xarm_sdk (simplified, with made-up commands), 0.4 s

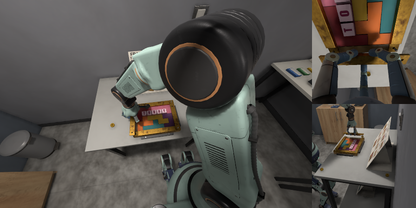R 333 296 73, 0 2 -100, -83 56 1, 36, tips 0 -25 146, 21 10 145, -25 14 146. Base. Camera 45 200 656, 52 -7 -85, -14 -99 0
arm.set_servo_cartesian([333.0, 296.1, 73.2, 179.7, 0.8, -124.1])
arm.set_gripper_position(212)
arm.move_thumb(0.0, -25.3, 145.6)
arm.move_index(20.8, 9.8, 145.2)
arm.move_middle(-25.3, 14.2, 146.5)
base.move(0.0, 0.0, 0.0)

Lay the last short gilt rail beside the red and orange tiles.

arm.set_servo_cartesian([335.5, 289.9, 59.9, 179.9, 0.3, -120.2])
arm.set_gripper_position(124)
arm.move_thumb(0.0, -21.8, 144.6)
arm.move_index(15.9, 9.7, 143.6)
arm.move_middle(-16.9, 9.0, 143.5)
base.move(-0.1, 0.1, 0.0)
